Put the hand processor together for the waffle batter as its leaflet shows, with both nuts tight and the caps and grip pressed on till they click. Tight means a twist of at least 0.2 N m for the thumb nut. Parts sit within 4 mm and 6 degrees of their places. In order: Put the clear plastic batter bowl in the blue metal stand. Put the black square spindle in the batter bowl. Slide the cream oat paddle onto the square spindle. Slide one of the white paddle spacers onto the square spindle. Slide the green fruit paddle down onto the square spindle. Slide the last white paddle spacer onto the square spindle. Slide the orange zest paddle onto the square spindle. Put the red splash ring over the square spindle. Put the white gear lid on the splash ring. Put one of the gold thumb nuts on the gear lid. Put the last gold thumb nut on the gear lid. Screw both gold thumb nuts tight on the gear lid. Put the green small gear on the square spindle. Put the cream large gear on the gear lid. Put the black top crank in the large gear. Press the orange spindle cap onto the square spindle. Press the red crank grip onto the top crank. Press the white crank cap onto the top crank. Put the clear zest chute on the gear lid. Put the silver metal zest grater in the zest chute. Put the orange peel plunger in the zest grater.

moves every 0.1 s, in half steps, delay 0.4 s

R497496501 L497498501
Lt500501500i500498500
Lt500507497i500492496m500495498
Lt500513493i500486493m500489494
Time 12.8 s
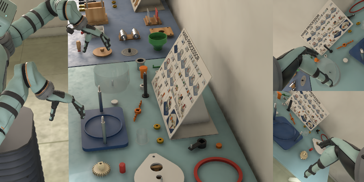C533 R436712540500600500599500515080t513490603i518589604m503589605e381699477 L452712657500600500401500485081t513510603i518411604m503410605e401688720

Lt499516489i500482488m500483489
Lt499514489i500486489
Li500491492m500491493
Lt499504496i500494494m500494495
Lt501502498i500497497
Li500502501m500501500
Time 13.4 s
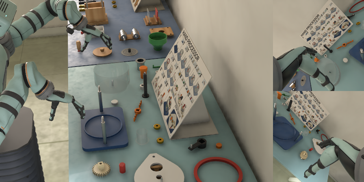C533 R436712540500600500599500515080t513490603i518589604m503589605e381699477 L452712657500600500401500485081t512525595i518396597m503397597e401688720

L502506508500506500500t501495505i500511508m500508506
L508522520500514500500t501490508i500514510m500512509
L513534531500528500500t500489508i500510507m500512509
L515542534500544500500i500507504m500505504
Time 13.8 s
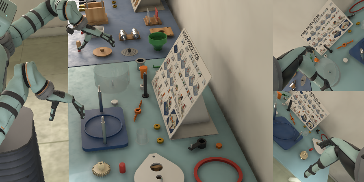C533 R436712540500600500599500515080t513490603i518589604m503589605e381699477 L452712657500600500401500485081t512531589i518389590m503389591e401688720

L517546536498554499500t500495503m500504502
L519546537498560499500t500497502i500501500m500501500
L518546538500564500500t500497502i500507503m500506502e477580516
L519548537501566498500t500505497i500500501m500501500
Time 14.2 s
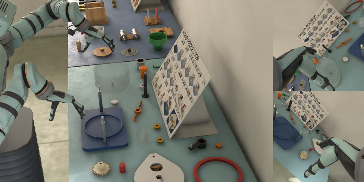C533 R436712540500600500599500515080t513490603i518589604m503589605e381699477 L455718661499600500400499502081t513521597i518403600m503402601e398700726

R497498501 L517548536501562498500t500500499i500499500
L517548536500556500500t500491503i500505501m500502501
L516542533500542500500t500478506i500514503m500508502
L515534527501526498500t500500501i500498499m500499500
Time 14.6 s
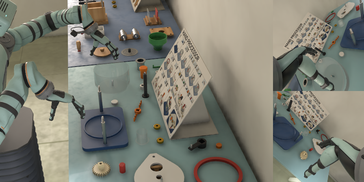C533 R436712541500600500599500515080t513490603i518589604m503589605e380699477 L459729669499600500412500547081t513517600i518408602m503406602e393717730

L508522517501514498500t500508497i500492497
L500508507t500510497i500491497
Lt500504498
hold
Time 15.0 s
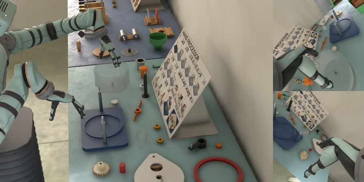C533 R436712541500600500599500515080t513490603i518589604m503589605e380699477 L463739676499600499433500574081t513509602i518413603m503408603e392724729

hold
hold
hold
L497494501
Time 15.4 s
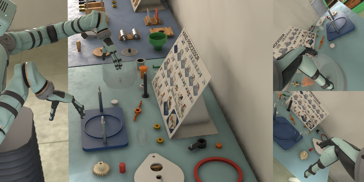C533 R436712541500600500599500515080t513490603i518589604m503589605e380699477 L464742678500600499438500578081t513516600i518405601m503405602e392726728

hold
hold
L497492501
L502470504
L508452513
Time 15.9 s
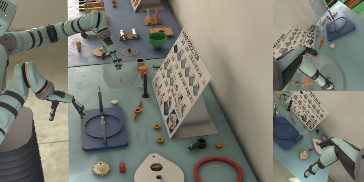C533 R436712541500600500599500515080t513490603i518589604m503589605e380699477 L464742678500600500438500578081t513516600i518405601m503405602e392726728

L527468535
L543496551
L532524538
L514538519503500499500
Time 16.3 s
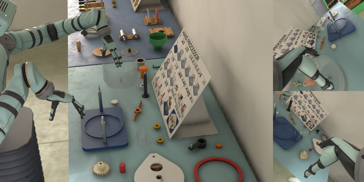C533 R436712541500600500599500515080t513490603i518589604m503589605e380699477 L466736680500600500438500578081t513516600i518405601m503405602e393722728

L503526507
L497508501
hold
hold
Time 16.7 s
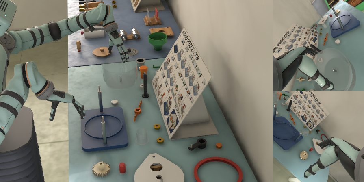C533 R436712541500600500599500515080t513490603i518589604m503589605e380699477 L472740687499600500438500579081t513516600i518405601m503405602e395724726

L497520501498500499500e501524496
L497544501
L497550501
L497542501
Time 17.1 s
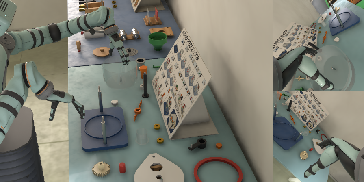C533 R436712541500600500599500515080t513490603i518589604m503589605e380699477 L472742688500600501438499578081t513516600i518405601m503405602e395724726

L496532499
L497522501
L497512501
hold
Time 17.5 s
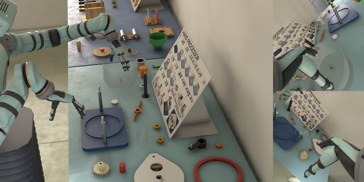C533 R436712541500600500599500515080t513490603i518589604m503589605e381699477 L472752688500600500438500578081t513516600i518405601m503405602e393731726

hold
hold
Lt500506497i500494496m500494496
Lt501511493i500488492m500488492
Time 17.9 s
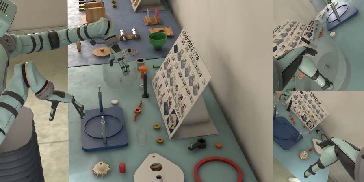C533 R436712541500600500599500515080t513490603i518589604m503589605e381699477 L472756688500600500438500578081t513516600i518405601m503405602e393733726

Lt499513491i500486490m500487491
Lt499510491m500490492
Lt500506493
Lt501504494
hold
Lt501505495m500496498
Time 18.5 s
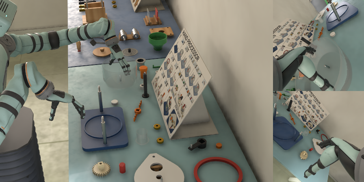C533 R436712541500600500599500515080t513490603i518589604m503589605e381699477 L472756688500600500438500578081t512528593i518393592m503392594e393733726

Lt502505495m500495497
Lt502506495
hold
Lm500494496
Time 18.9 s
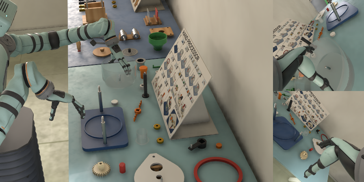C533 R436712541500600500599500515080t513490603i518589604m503589605e381699477 L472756688500600500438500578081t513529590i518390590m503392592e392734726

Lt502507495
Lt499500500m500487493
Lm500486492
Lt500501499m500486491
Lm499485489
Lm499486488
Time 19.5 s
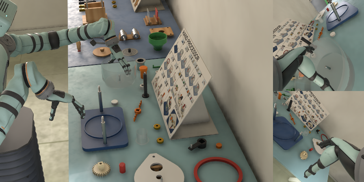C533 R436712541500600500599500515080t513490603i518589604m503589605e381699477 L472756688500600500438500578081t514528591i518390590m504391592e392734726

Lm499485487
Lm498485486
hold
hold
hold
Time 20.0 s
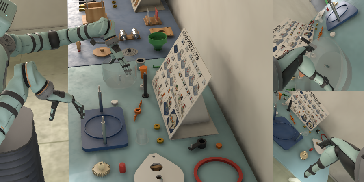C533 R436712541500600500599500515080t513490603i518589604m503589605e381699477 L472755688500600500438499578081t512524593i518390590m504384590e393733726

hold
R499498502500498500500
R505498503502496501500
R511500505502494504500e512498503
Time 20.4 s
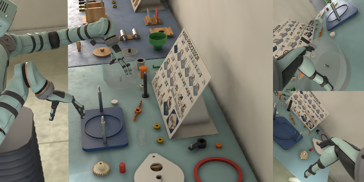C533 R436712541500600500599500515080t513490603i518589604m503589605e381699477 L472756688500600500438499578081t512522595i518390590m503382588e393733726

R516502508504490505500e519504503
R522502510504488505500e521504502
R527502511504486505500e521498505
R530504513506484506500e527504506
R534504514507484504500e530504509
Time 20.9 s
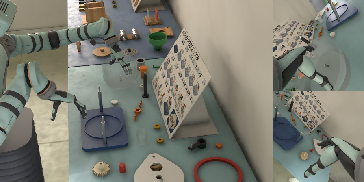C533 R438713542497600501598502519080t513490603i518589604m503589605e383699478 L472756688500600500438500578081t512522595i518390590m503382588e393733726

R539502514505484503500e529494510 L500498500
R542502514503482502500e529492510
R545502511504482501500e532490514
R548502508504484498500e528492512
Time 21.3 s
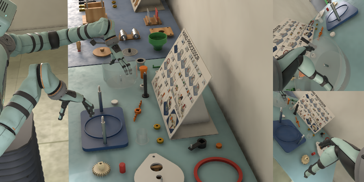C533 R445714544492600504595506530080t513490603i518589604m503589605e389699479 L472755688500600500438500578081t512521595i518390590m503382588e393733726

R548500504502486497500e527488513
R549498499501488496500e524482514
R548498496499488494500e523484513
R546494493498490492500e518482512
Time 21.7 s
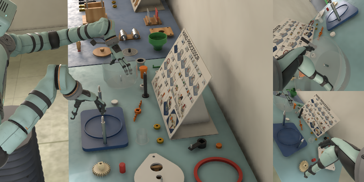C533 R455715547489599506590508543080t513490603i518589604m503589605e395696482 L472756687500600500438499578081t512521595i518390590m503382588e393733725

R542494487498494492500e514480512
R538494482496496492500e510482509
R534492482496496492500e509484508
R527492482497496491500e509486508
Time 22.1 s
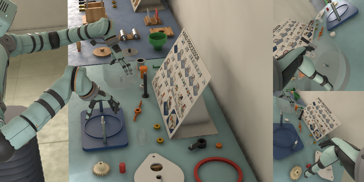C533 R467716547491599505586506551080t513490603i518589604m503589605e399692485 L472756688500600500438500578081t512521595i518390590m503382588e393733726

R521494483e503484507
R517494485497500493500e506488506
R512494489e507496504
R504496493e507498504
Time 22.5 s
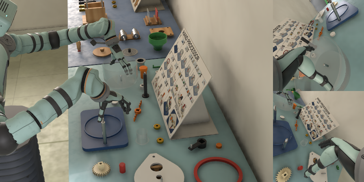C533 R475715544495600502584503554080t513490603i518589604m503589605e401689487 L472756688500600500438500578081t512521595i518390590m503381588e393733726

Re505498503
hold
R499496502498500499500
hold
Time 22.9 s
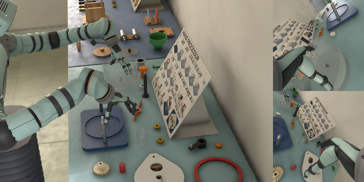C533 R479714540499600500583500555080t513490603i518589604m503589605e400686487 L472756688500600500438500578081t512521596i518390590m503381588e393733726

L497496501
L497480501500502500500
L496464499503502502500
R496496499 L487454494505500503500
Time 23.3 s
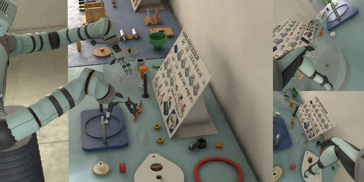C533 R480714540500600500583500555080t513490603i518589604m503589605e400686487 L472756688500600500438500578081t512521596i518390590m503381588e393733726

L480450484
L465446469
L450442459500500500500
L445442453
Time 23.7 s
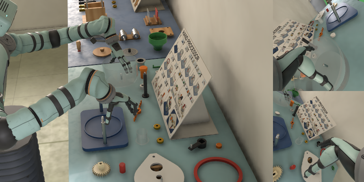C533 R480714540500600500583500555080t513490603i518589604m503589605e400686487 L472751687498600502439497579081t512520596i518390590m503380587e394729726

L446442451
L444442450
L443440452
L445442453
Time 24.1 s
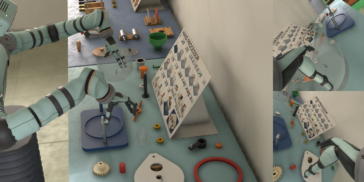C533 R480714540500600500583500555080t513490603i518589604m503589605e400686487 L463740680498600503438496579081t512520596i518390590m503380587e392722729

L446444454e511468495
L455452463
L467462470
L481478485
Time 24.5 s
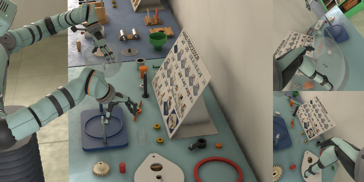C533 R480714540500600500583500555080t513490603i518589604m503589605e400686487 L452728669498600504438496579081t512520596i518390590m503380587e391714731

hold
L497494501
hold
hold
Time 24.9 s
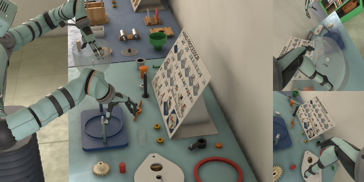C533 R480714540500600500584500555080t513490603i518589604m503589605e400686487 L443719661498600503438496579081t512520596i518390590m503380587e392708731

B502503493
B507509480
B512516465
B517522452
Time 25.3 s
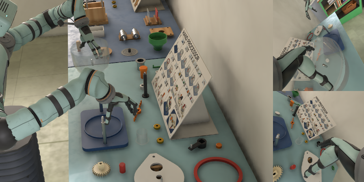C533 R480714540500600500583500555080t513490603i518589604m503589605e400686487 L443719661498600503438496579081t512520596i518390590m503380587e392708731

B521527441
B524530434
B525531431
B525531431
